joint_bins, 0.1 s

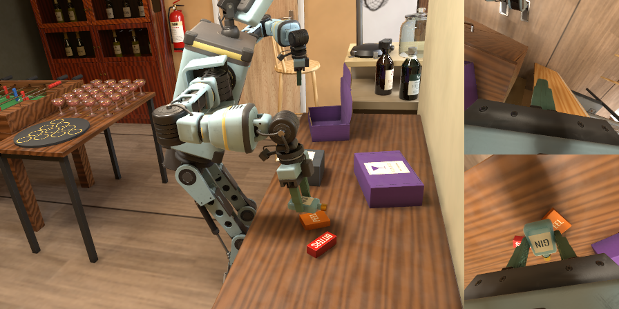R joints 115 107 -93 99 86 -80 12, 317 -669 89, 19 -8 -98, 34 94 -1, 50. L joints 142 69 -117 134 98 -88 63, 346 309 123, -1 7 -100, -1 100 7, 0. Torso joints 455. Base. Camera 289 -1592 675, -14 89 -43, 99 11 -10

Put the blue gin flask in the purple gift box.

131 127 126 144 125 125 143 107 127 128 127 128 127 129 128 0 129 128 128 128
